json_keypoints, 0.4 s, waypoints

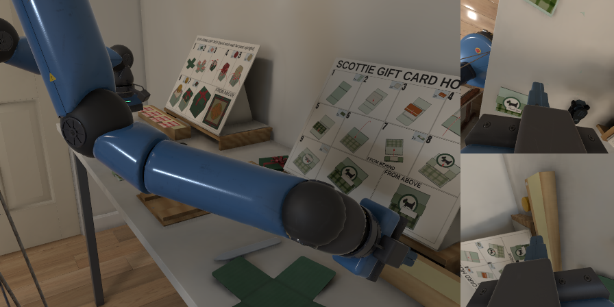R 205 -740 90, 67 -50 -55, -44 33 -84, 0. L 600 20 68, 0 0 -100, 90 -43 0, 0. Base. Camera -389 -702 452, 87 35 -35, 37 -93 -1
{"right": {"points": [124.9, -679.2, 155.9, 209.4, -743.0, 98.5, 200.6, -736.4, 81.7]}, "left": {"points": [599.5, 20.3, 187.8, 608.8, 16.0, 67.8, 590.7, 24.6, 67.8]}, "base": [0.0, 0.0, 0.000]}

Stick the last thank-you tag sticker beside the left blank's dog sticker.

{"right": {"points": [125.8, -668.3, 156.4, 210.4, -731.9, 99.1, 201.7, -725.3, 82.4]}, "left": {"points": [599.7, 20.2, 187.7, 609.0, 16.0, 67.7, 590.9, 24.5, 67.7]}}
